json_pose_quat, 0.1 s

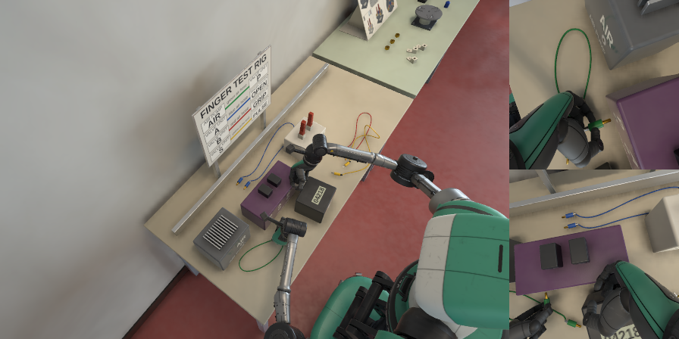R 565 -154 117, -29 67 -68, 66 -38 -65, 10, tips 17 28 106, 18 64 107, 6 43 74, -10 40 66, -22 39 59. L 545 -27 40, 38 -65 -66, 3 -70 71, 3, tips 18 -34 106, 18 -57 108, 6 -46 62, -10 -43 56, -22 -42 51. Base. Camera 305 372 1185, 35 -40 -85, -80 -60 -5
{"right": {"position": [0.565, -0.154, 0.117], "rotation": [0.398, -0.829, -0.393, -0.011], "gripper": 0.010, "thumb": [0.017, 0.028, 0.106], "index": [0.018, 0.064, 0.107], "middle": [0.006, 0.043, 0.074], "ring": [-0.010, 0.040, 0.066], "little": [-0.022, 0.039, 0.059]}, "left": {"position": [0.545, -0.027, 0.040], "rotation": [0.376, 0.907, 0.085, 0.172], "gripper": 0.003, "thumb": [0.018, -0.034, 0.106], "index": [0.018, -0.057, 0.108], "middle": [0.006, -0.046, 0.062], "ring": [-0.010, -0.043, 0.056], "little": [-0.022, -0.042, 0.051]}, "base": [0.000, 0.000, 0.000]}

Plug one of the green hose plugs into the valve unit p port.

{"right": {"position": [0.564, -0.153, 0.114], "rotation": [0.400, -0.829, -0.392, -0.008], "gripper": 0.012, "index": [0.017, 0.067, 0.108], "little": [-0.021, 0.039, 0.058]}, "left": {"position": [0.547, -0.028, 0.039], "gripper": 0.000, "thumb": [0.018, -0.038, 0.104], "index": [0.020, -0.051, 0.105], "middle": [0.006, -0.045, 0.063], "ring": [-0.010, -0.043, 0.055], "little": [-0.021, -0.042, 0.051]}}
